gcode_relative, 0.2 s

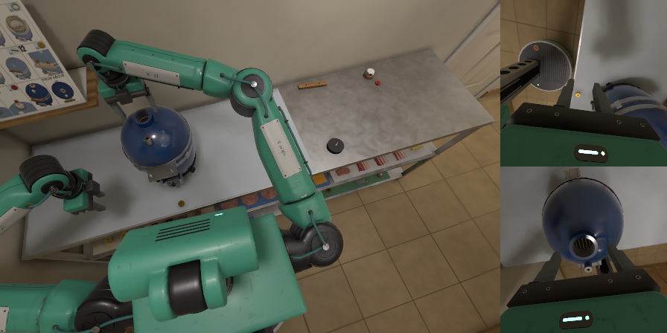R 591 130 345, -7 0 -100, 0 -100 0, 88. L 369 310 252, 0 0 -100, 100 1 0, 35. Base. Camera 45 -76 940, 40 -11 -91, -29 -96 -1

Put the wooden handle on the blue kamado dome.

T1 G91 G1 X0.9 Y-0.1 Z1.7
